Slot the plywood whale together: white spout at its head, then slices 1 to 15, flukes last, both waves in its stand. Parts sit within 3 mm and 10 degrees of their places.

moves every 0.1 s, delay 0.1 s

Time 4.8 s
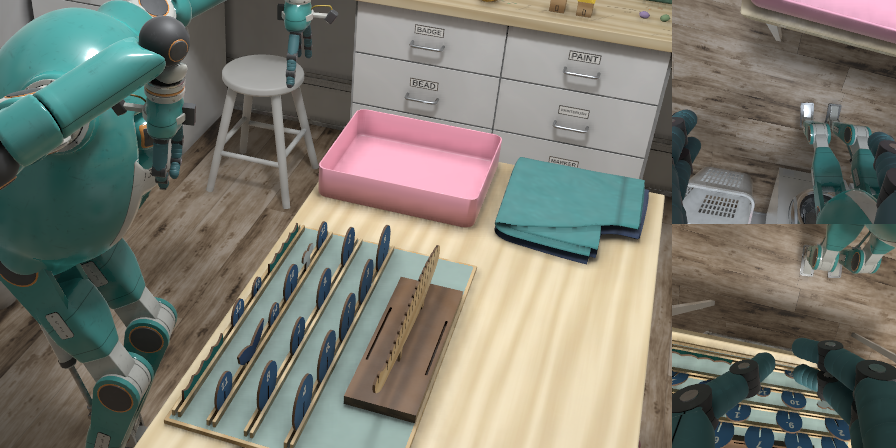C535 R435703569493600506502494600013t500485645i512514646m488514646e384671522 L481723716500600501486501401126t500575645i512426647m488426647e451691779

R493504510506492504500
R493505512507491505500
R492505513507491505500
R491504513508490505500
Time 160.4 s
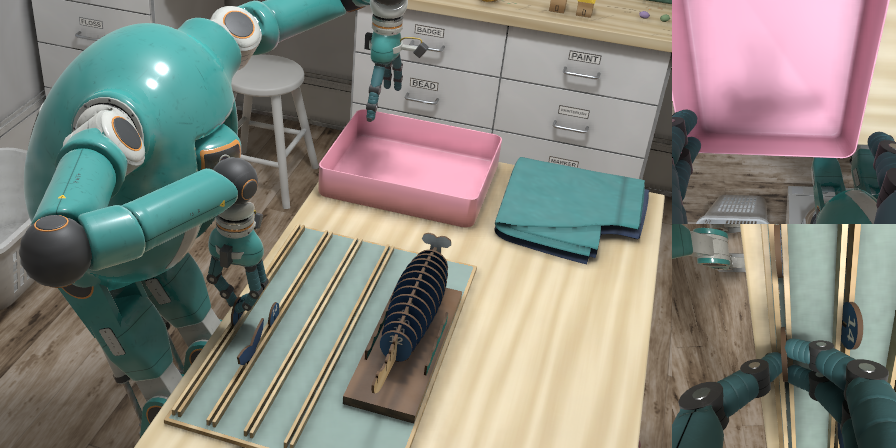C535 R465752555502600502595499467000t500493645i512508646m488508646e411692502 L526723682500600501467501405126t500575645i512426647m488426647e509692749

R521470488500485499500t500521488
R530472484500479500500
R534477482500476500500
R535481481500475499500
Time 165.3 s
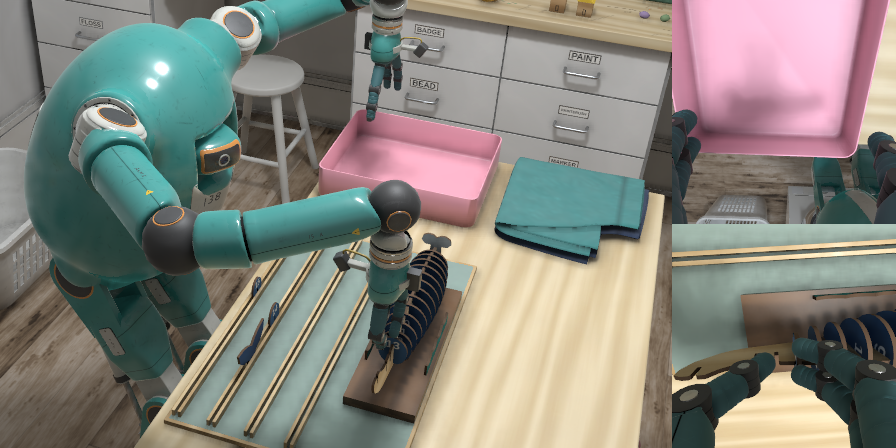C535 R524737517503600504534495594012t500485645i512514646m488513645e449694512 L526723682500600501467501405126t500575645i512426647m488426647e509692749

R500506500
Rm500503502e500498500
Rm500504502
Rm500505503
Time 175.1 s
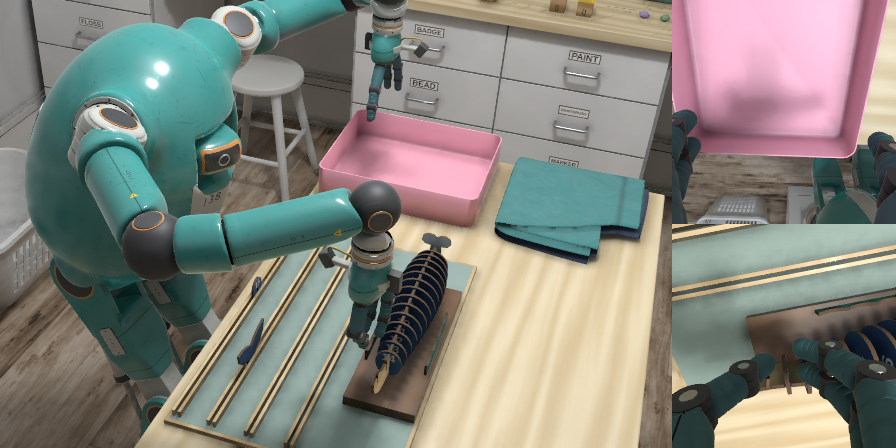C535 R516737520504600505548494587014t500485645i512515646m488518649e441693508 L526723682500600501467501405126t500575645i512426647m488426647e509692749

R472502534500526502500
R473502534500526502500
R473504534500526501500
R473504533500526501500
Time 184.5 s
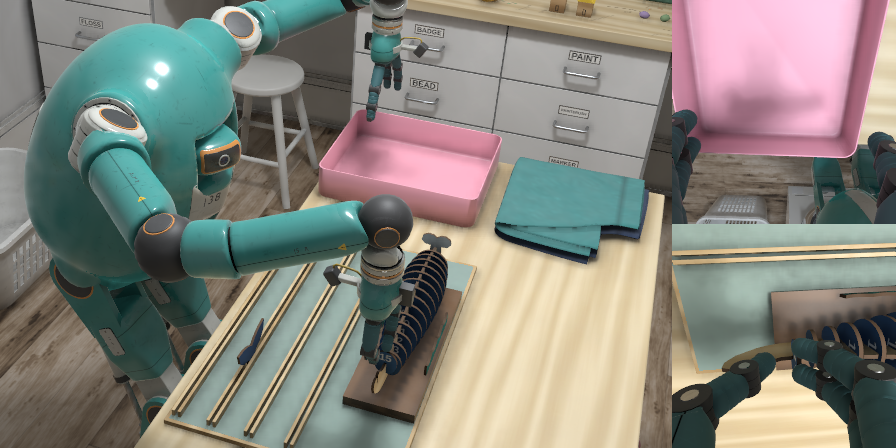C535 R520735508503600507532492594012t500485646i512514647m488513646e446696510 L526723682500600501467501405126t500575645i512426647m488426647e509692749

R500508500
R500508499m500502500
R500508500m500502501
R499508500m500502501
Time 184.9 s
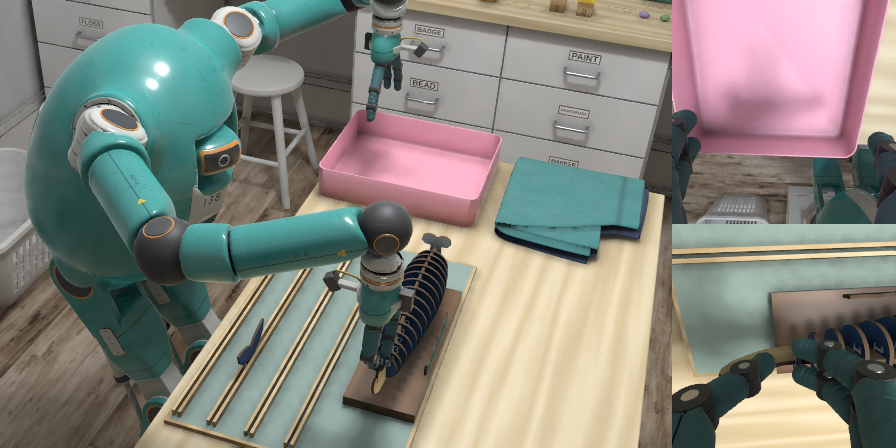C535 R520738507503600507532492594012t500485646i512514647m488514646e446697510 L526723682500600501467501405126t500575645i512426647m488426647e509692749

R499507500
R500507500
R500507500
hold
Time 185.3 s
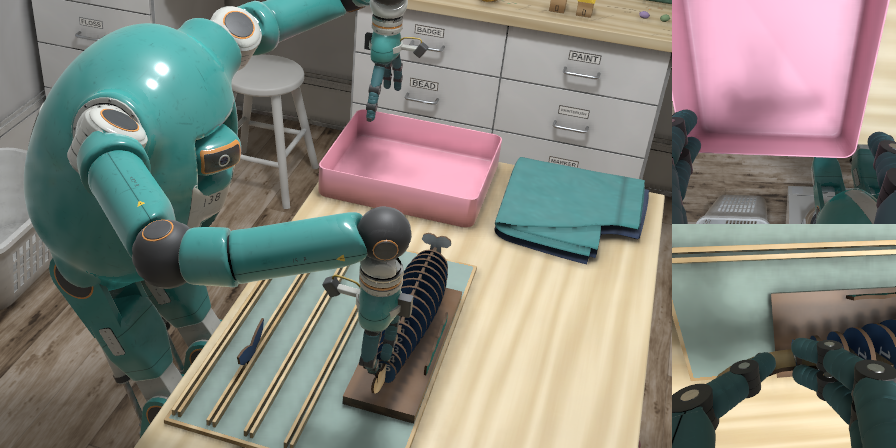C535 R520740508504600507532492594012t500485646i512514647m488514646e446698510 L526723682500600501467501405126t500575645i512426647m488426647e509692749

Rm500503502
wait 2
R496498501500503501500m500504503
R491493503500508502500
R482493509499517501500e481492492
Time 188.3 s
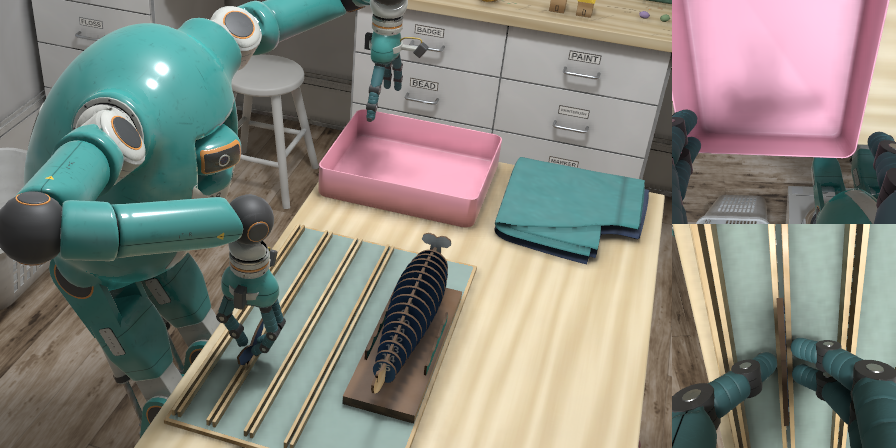C535 R473756532502600501595499468008t500487646i512512647m488513647e404685503 L526723682500600501467501405126t500575645i512426647m488426647e509692749

Rt500505500i500495500m500495500
Rt500505500i500495500m500495500
Rt500500499i500499500m500498500
Rt500509496i500494497m500494497
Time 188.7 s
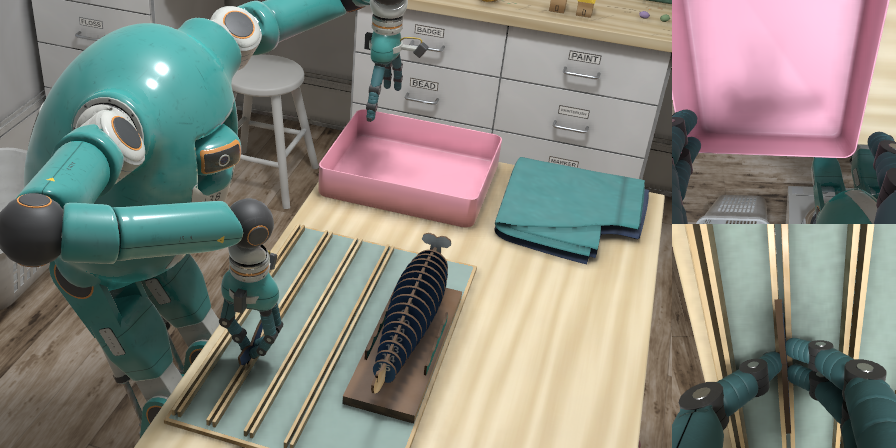C535 R473757532502600501595499468001t500491646i512508647m488509647e404686503 L526723682500600501467501405126t500575645i512426647m488426647e509692749

R500499500t500518491i500487494m500488494
R500490500t500524486i500482491m500483491
R502480499500498500500t500522487
R511474492500490500500i500482491
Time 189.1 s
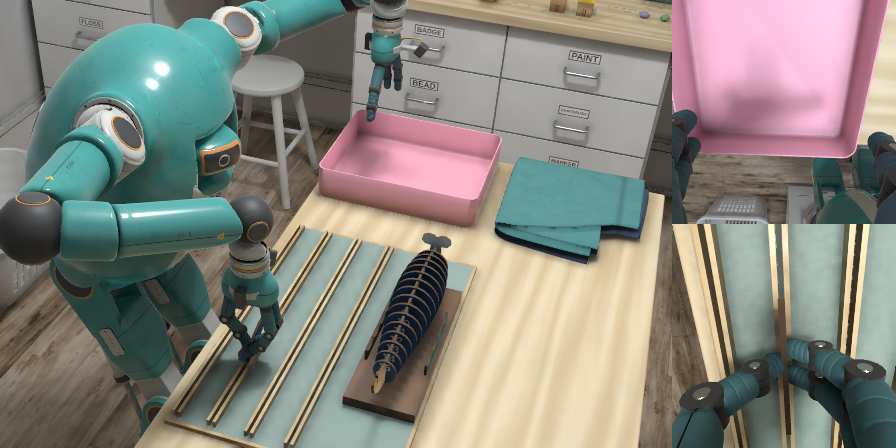C535 R473754532502600501595499468000t500493645i512508647m488508646e404685503 L526723682500600501467501405126t500575645i512426647m488426647e509692749

R521473484500480500500i500481491m500483492e514502499
R528475481500474499500
R531478479500472499500
R531480479500471500500
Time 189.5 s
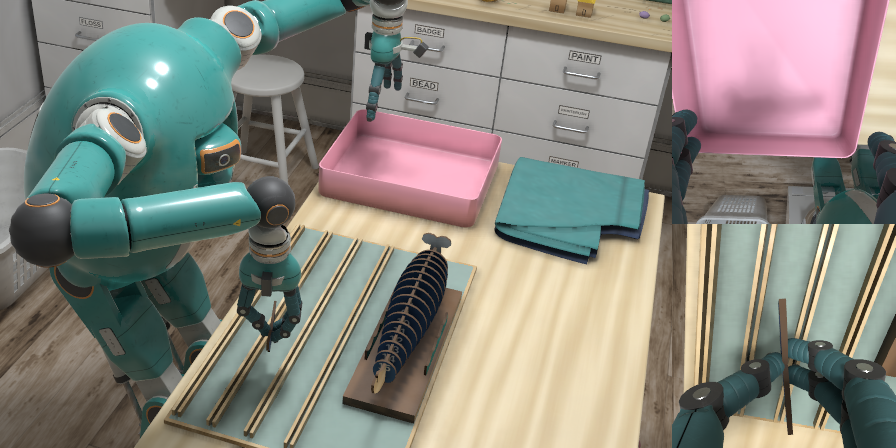C535 R482742525502600502600498499000t500493645i512508647m488508646e408685503 L526723682500600501467501405126t500575645i512426647m488426647e509692749

R531481478500471499500
R531482478499471499500
R531483479499471499500
R531484478500470499500
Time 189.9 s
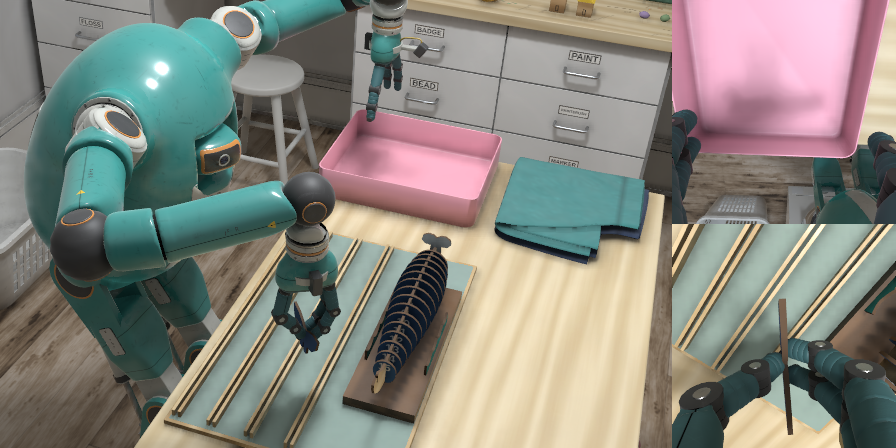C535 R496734515502600502591497541000t500493645i512508647m488508646e421691503 L526723682500600501467501405126t500575645i512426647m488426647e509692749

R531485478500470499500
R532487478500470499500
R532489478500470499500
R530493479500472499500
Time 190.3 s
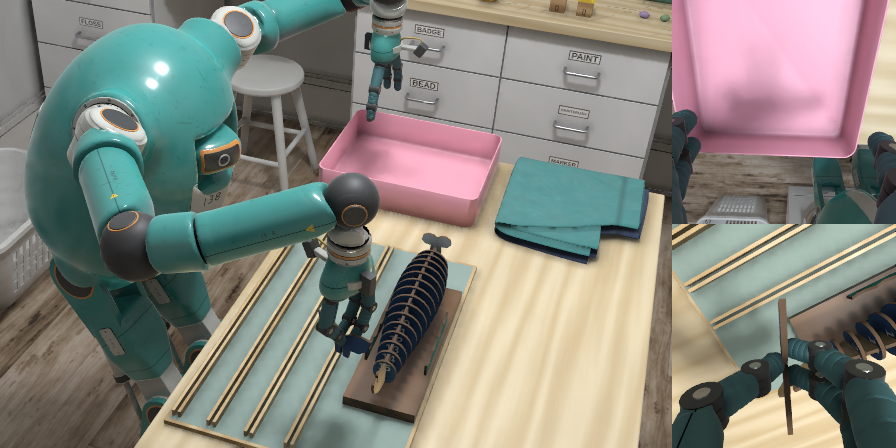C535 R510727505502600503564496577000t500493645i512508647m488508646e436693506 L526723682500600501467501405126t500575645i512426647m488426647e509692749

R527497481499474498500
R519503486499481498500
R511508492499489499500
R505506496
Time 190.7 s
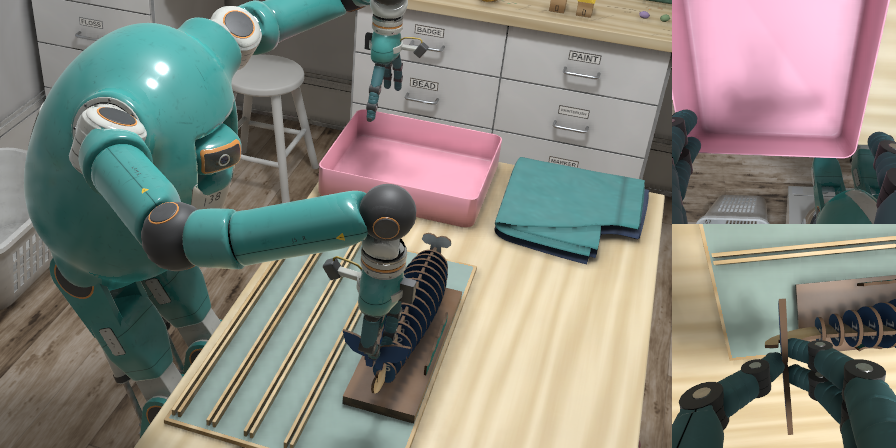C535 R519727498502600504535496594000t500493645i512508647m488508646e449692512 L526723682500600501467501405126t500575645i512426647m488426647e509692749

hold
hold
R500500500500500500500
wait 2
R499503500502500500500
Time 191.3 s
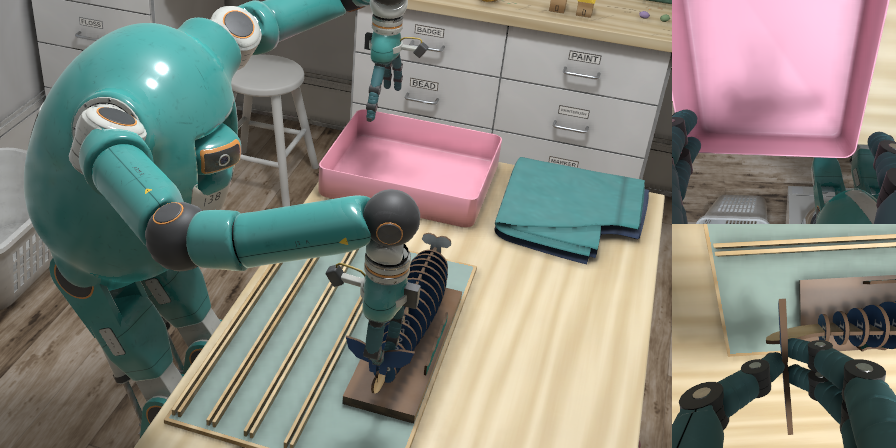C535 R520728498502600503533497594000t500493645i512508647m488508646e450693512 L526723682500600501467501405126t500575645i512426647m488426647e509692749

R498506499503500499500e497499497
R499508499503500499500
R500508500
R500509500
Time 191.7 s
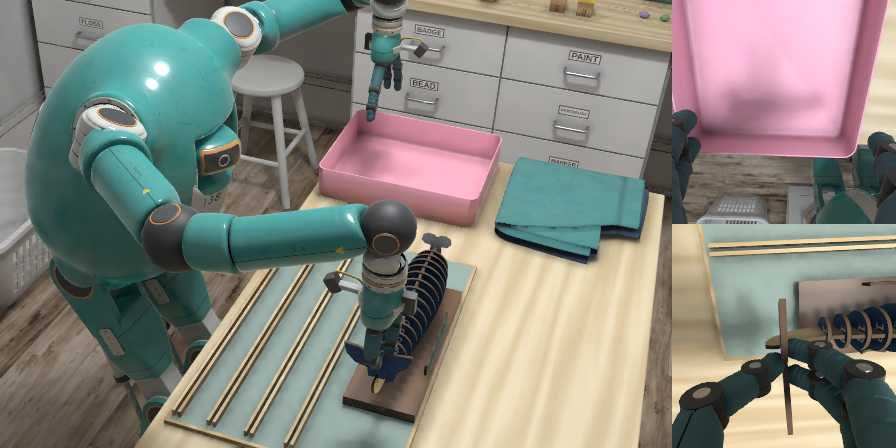C535 R520731498503600507533493594000t500493645i512508647m488508646e449693512 L526723682500600501467501405126t500575645i512426647m488426647e509692749

R500509500
R500510500
R500509500
R500506500t500520489i500481490m500482491
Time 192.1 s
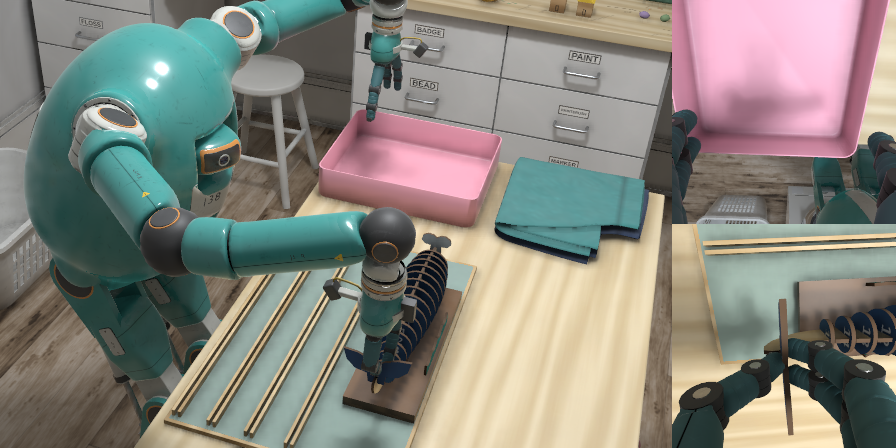C535 R520734498503600507533493594000t500493645i512508647m488508646e448694511 L526723682500600501467501405126t500575645i512426647m488426647e509692749

hold
hold
Rt500511495i500490496m500491496
Rt500501500i500500501m500500501
R500501500t500499500i500502500m500502500
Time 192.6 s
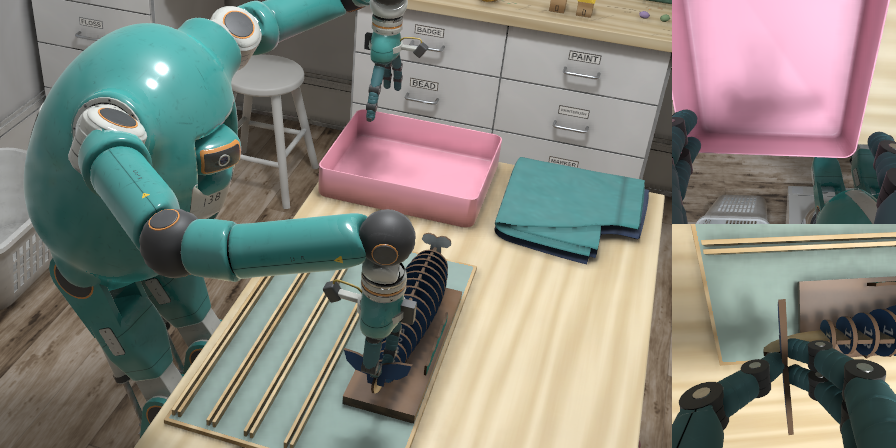C535 R520734498503600507533493594000t500492645i512508646m488508646e448695511 L526723682500600501467501405126t500575645i512426647m488426647e509692749

R500499499t500498500i500503500m500503500
R500491500t500497499i500503499m500503499
R500483500t500495499i500505499m500504499
R500480499t500495500i500504500m500503500
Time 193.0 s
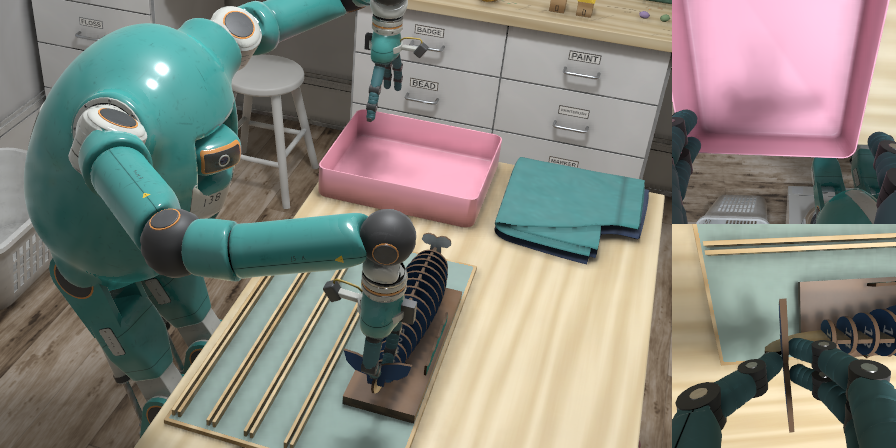C535 R520733498502600507533493594004t500490645i512511647m488511647e449694511 L526723682500600501467501405126t500575645i512426647m488426647e509692749

R499482498
R498490494
R497499491
R497508493
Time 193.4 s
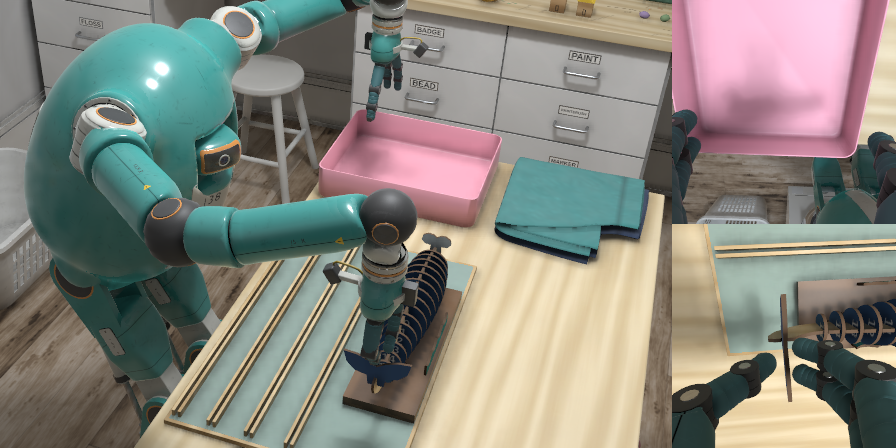C535 R519726496503600507533493594012t500485645i512514647m488514646e450691512 L526723682500600501467501405126t500575645i512426647m488426647e509692749

R499515497
R500515500
R500512501
R500511500
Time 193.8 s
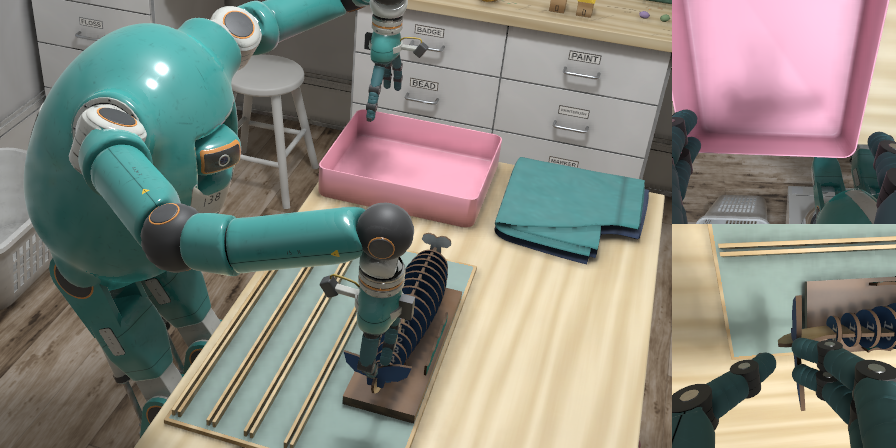C535 R519730495503600507533493594011t500485645i512514646m488513646e449693512 L526723682500600501467501405126t500575645i512426647m488426647e509692749

R500508499m500502501
R500506499
hold
hold
R500500499m500503501
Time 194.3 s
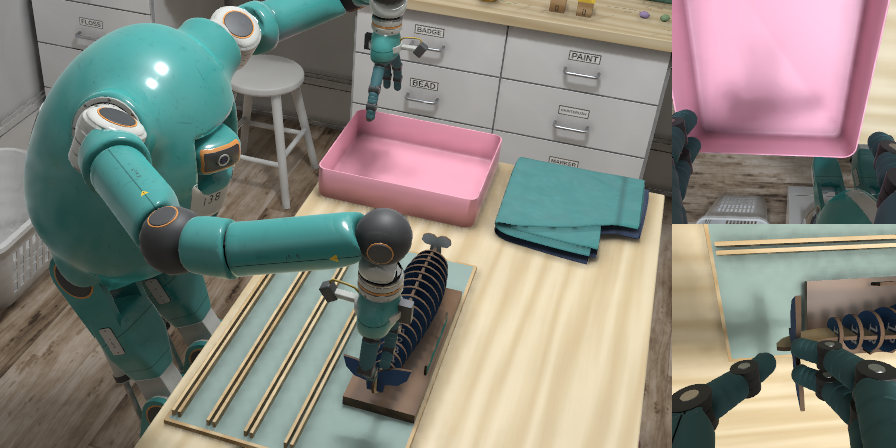C535 R519732495503600507533492594011t500485645i512514646m488513646e448694511 L526723682500600501467501405126t500575645i512426647m488426647e509692749

R499493499t500495500i500507501m500508501
R497481500t500486501i500516501m500518501
R494470502t500479500i500521500m500521500
R486467505t500481500i500518500m500518500e489479497
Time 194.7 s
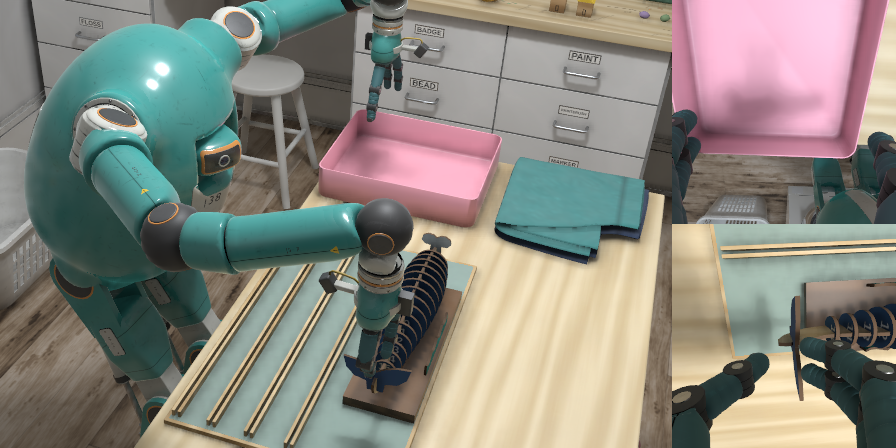C535 R518726495503600507533493594030t500477646i512524647m488525647e448692511 L526723682500600501467501405126t500575645i512426647m488426647e509692749

R478469507m500510499e477475493
R471473509e470479490
R466479511500500501500e464481490
R465485512e464486491
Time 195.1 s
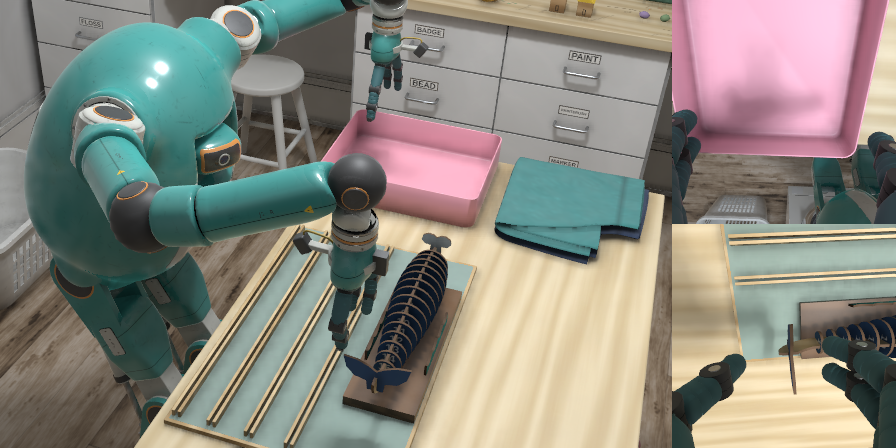C535 R507714498503600506533493594059t500461645i512537647m488538646e440683509 L526723682500600501467501405126t500575645i512426647m488426647e509692749

R468488511e467491493
R476495508
R485498505
R493499502
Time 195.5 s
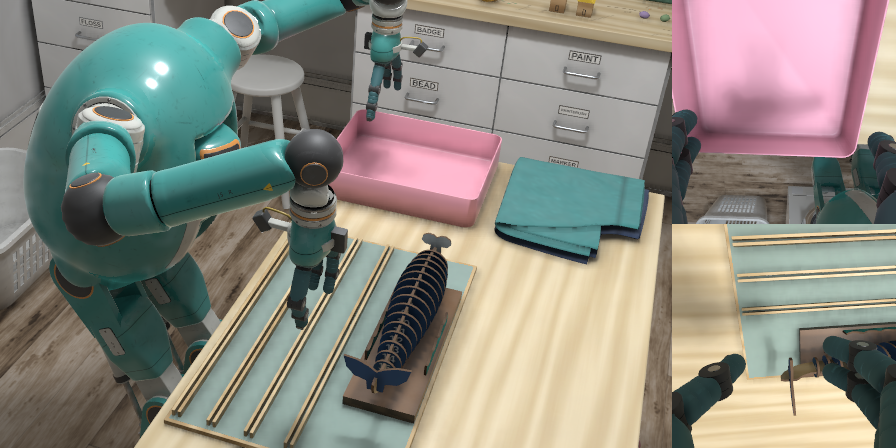C535 R495709503503600506533493594060t500461645i512538647m488538646e425678506 L526723682500600501467501405126t500575645i512426647m488426647e509692749

hold
R500500500
hold
hold
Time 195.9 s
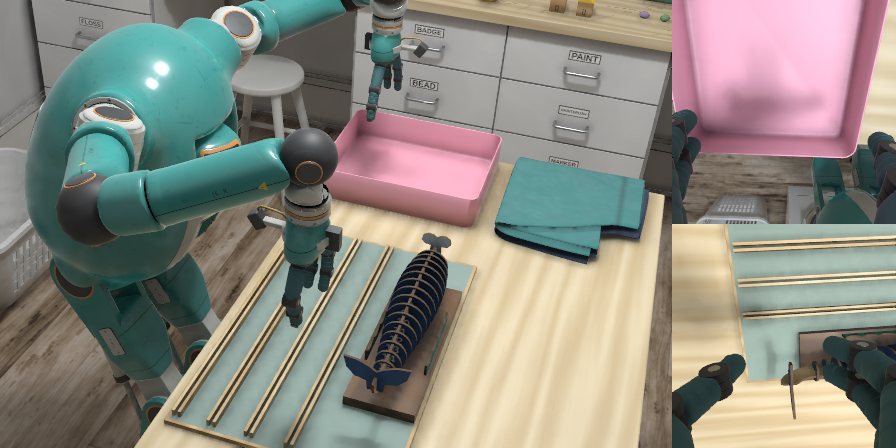C535 R494709503502600506533493594060t500461645i512538647m488538646e423678505 L526723682500600501467501405126t500575645i512426647m488426647e509692749

hold
hold
hold
hold
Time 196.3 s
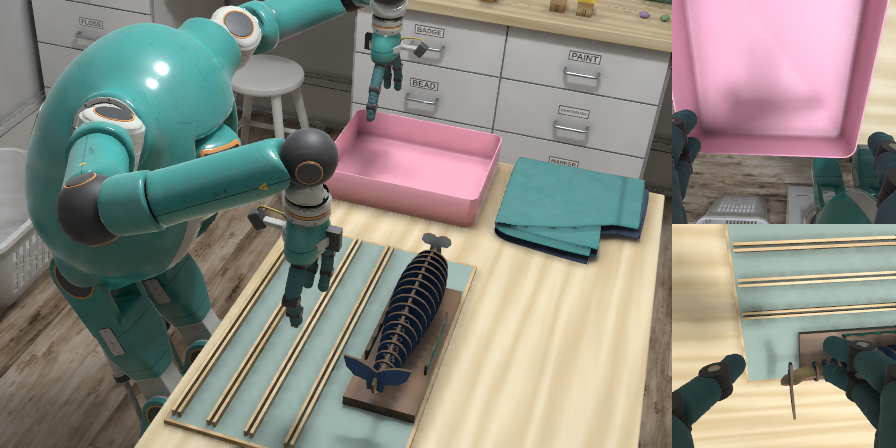C535 R494709503502600506533493594060t500461645i512538647m488538646e424678505 L526723682500600501467501405126t500575645i512426647m488426647e509692749

done
